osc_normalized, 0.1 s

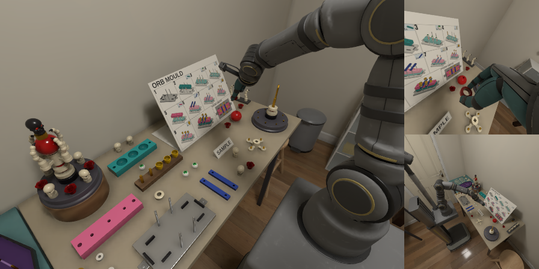R 477 -219 1035, 31 9 -95, 24 -97 -1, 12, tips 14 22 104, 13 55 105, 6 38 53. Base. Camera 141 362 1400, 50 -59 -64, -76 -65 0

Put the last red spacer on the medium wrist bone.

[-0.030, -0.178, -0.003, -0.001, -0.001, 0.020, 1.00, 0.000, 0.000, 0.000, 0.000, 0.000, 0.000, 0.000, 0.000, 0.000, 0.000, 0.000, 0.000]
